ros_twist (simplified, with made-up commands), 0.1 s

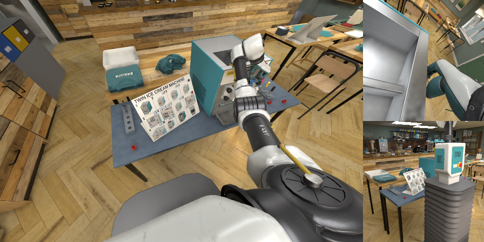R 508 -636 1031, 3 -2 -100, -23 -97 2, 12, tips 14 32 125, 24 59 126, 6 61 125, -10 43 56, -22 41 51. Base. Head -20 52. Camera 77 -31 1450, 56 -21 -80, -34 -94 1

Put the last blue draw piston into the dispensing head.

twist: {linear: {x: 0.001, y: 0.001, z: -0.024}, angular: {x: 0.00, y: 0.00, z: 0.00}}
gripper: {position: 0.001}
thumb: {thumb_x: 0.000, thumb_y: 0.000, thumb_z: 0.000}
index: {index_x: 0.000, index_y: 0.000, index_z: 0.000}
middle: {middle_x: 0.000, middle_y: 0.000, middle_z: 0.000}
ring: {ring_x: 0.000, ring_y: 0.000, ring_z: 0.000}
little: {little_x: 0.000, little_y: 0.000, little_z: 0.000}
cmd_vel: {linear: {x: 0.000, y: 0.000}, angular: {z: 0.00}}
head: {pan: 0.00, tilt: 0.00}
